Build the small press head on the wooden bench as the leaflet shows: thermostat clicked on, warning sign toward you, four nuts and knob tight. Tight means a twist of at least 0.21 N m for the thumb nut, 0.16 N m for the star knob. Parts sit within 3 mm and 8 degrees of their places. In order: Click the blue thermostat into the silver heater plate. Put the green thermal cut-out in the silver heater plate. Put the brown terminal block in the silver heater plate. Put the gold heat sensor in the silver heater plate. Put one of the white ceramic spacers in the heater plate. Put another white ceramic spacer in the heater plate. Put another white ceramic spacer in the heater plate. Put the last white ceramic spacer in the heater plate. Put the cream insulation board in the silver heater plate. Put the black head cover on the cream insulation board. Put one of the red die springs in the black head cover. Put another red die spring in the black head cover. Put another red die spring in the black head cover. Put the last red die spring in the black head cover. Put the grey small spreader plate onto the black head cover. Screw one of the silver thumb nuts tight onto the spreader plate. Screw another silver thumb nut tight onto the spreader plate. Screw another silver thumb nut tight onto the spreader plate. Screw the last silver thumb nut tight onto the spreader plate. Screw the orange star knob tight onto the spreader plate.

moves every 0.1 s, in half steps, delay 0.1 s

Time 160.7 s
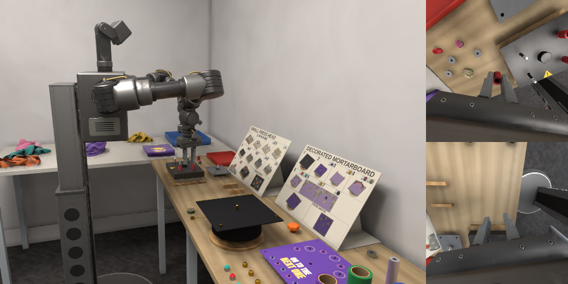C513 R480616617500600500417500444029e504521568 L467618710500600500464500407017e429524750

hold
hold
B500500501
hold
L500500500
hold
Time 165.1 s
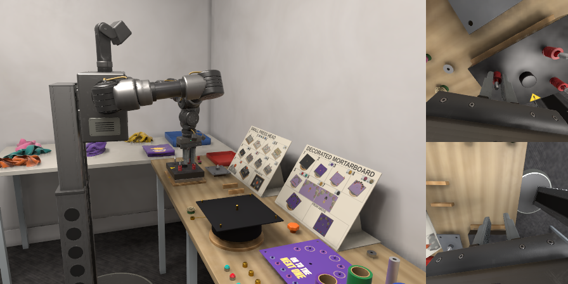C513 R480616617500600500417500444029e504521568 L472636691500600500464500407017e445537737

hold
hold
hold
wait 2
L500474500
L502448505
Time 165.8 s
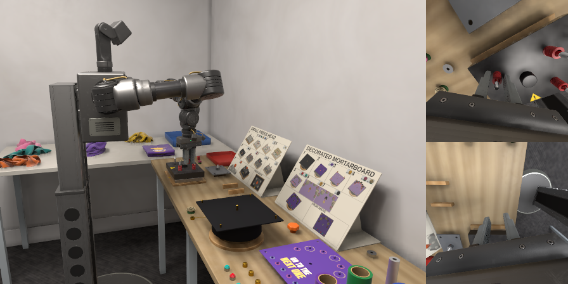C513 R480616617500600500417500444029e504521568 L472635691500600500464500407028e445536737

L506430529
L507434559500500500504
L512460595
L518488627502498501500e442482545
L517518638e448500539
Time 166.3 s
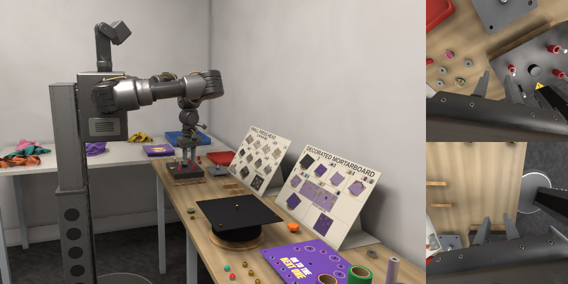C513 R480615617500600500417500444029e504521568 L475623708500600500464500407032e435528745

L520526637500498500500e457506528
L520530632500498500500
L519532630
L517538630
L517542630
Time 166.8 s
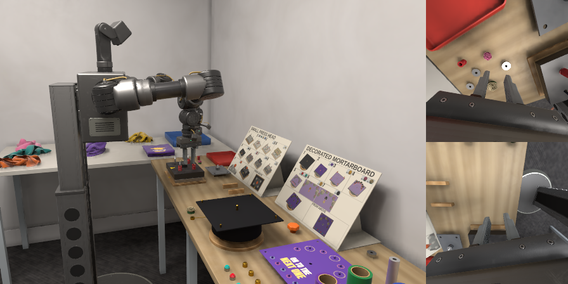C513 R480616617500600500417500444029e504521568 L480631741499600499465499406032e428531750

L516552621503498499500
L516558604
L511558563
L506548529
L502532505
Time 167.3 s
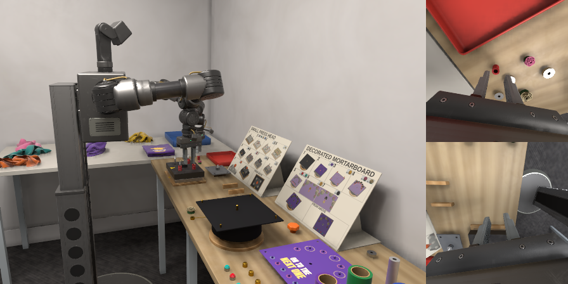C513 R480616617500600500417500444029e504521568 L483644762499600500466500406032e432541747

hold
hold
hold
hold
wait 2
L500512500
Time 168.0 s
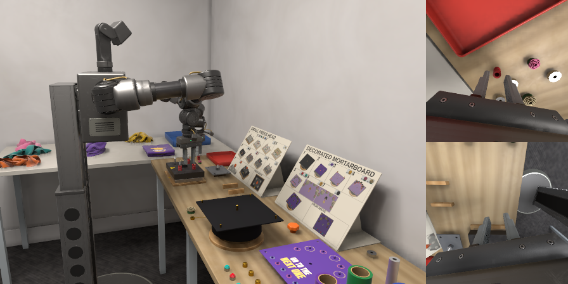C513 R480616617500600500417500444029e504521568 L483645762500600501466500406032e433542747

L500526500498500499500
L500534500
L500530500
L500518500
hold
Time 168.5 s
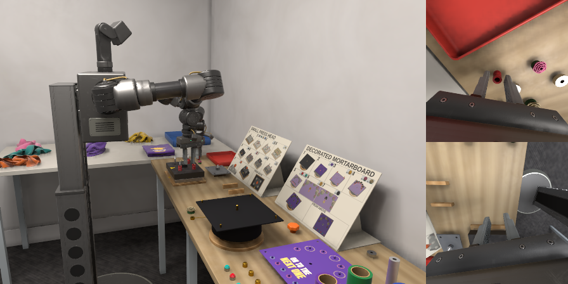C513 R480616617500600500417500444029e504521568 L483652762500600500466500406032e434547745

hold
L500500500500500500480
L500500500
hold
hold
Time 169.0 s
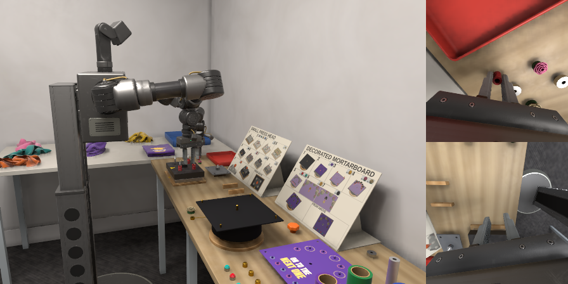C513 R480616617500600500417500444029e504521568 L483652762500600500466500406017e434547745

L500500500500500500492
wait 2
L497474492
L494448481
L486428460
L473428436
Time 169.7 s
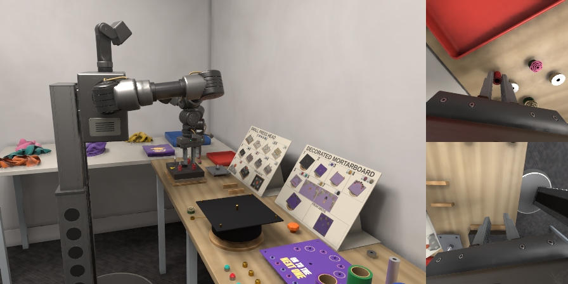C513 R480616617500600500417500444029e504521568 L482646760500600500466500406017e430541748

L466430410e464444529
L461436392
L456442376
L452448370
L452450365499500502500
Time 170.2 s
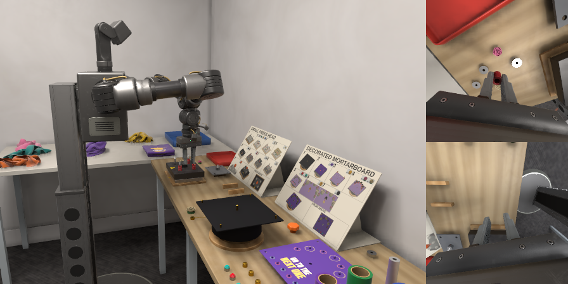C513 R480616617500600500417500444029e504521568 L473630736501600500466501406017e422530753

L451454363
L450458360e540474477
L450464360
L452482370
L456498381
